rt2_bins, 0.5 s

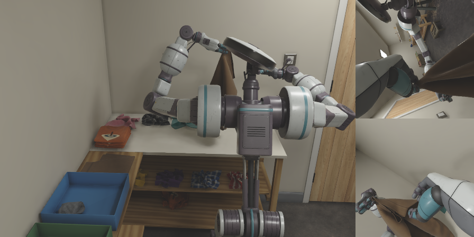R 759 -105 1244, -50 86 -1, 86 50 0, 35, tips 22 30 153, 30 85 155, 6 86 155. L 660 80 1396, 55 -76 -35, 81 58 1, 0, tips 21 -46 154, 31 -64 155, 6 -60 154. Base. Camera -1295 239 1815, 91 6 -41, 6 -100 0

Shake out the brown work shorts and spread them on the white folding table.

0 128 128 128 128 128 128 180 128 128 128 128 128 128 128 128 128 128 128 128 128 128 128 255 128 128 128 128 128 128 128 128 128 128 128 128
